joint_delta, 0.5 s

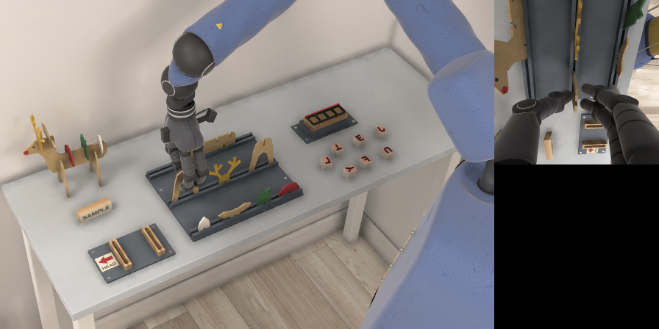R joints 125 15 -127 107 -53 29 21, 698 2 80, -8 3 -100, -93 36 9, 14, tips 0 -19 176, 15 17 178, -15 17 178. Torso joints 545. Camera -151 1002 1416, 40 -59 -70, -79 -61 5

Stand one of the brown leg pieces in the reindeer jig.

R492505511500488493496495t500504500i500495500m500495500
